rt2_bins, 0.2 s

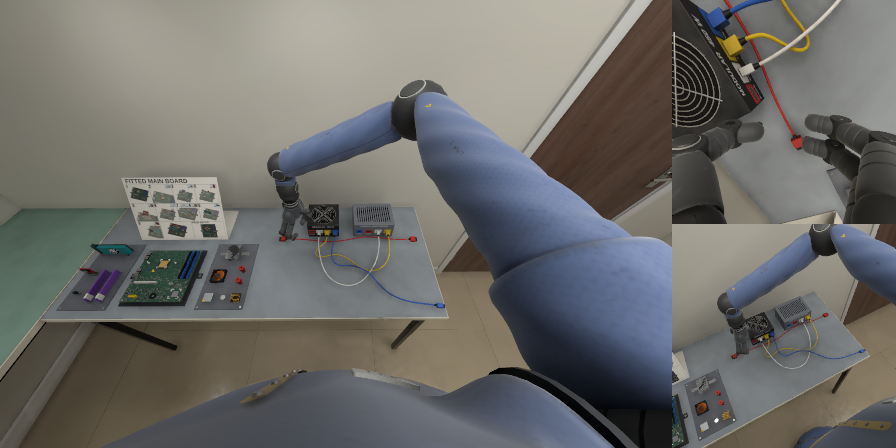R 758 162 902, 6 -1 -100, -85 52 -6, 46, tips 0 -35 159, 15 33 160, -15 33 160. Base. Camera 136 -3 1697, 63 -1 -77, -1 -100 0

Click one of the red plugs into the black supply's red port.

0 133 143 127 131 136 179 179 128 128 128 128 128 128 128 128 128 128 128 128
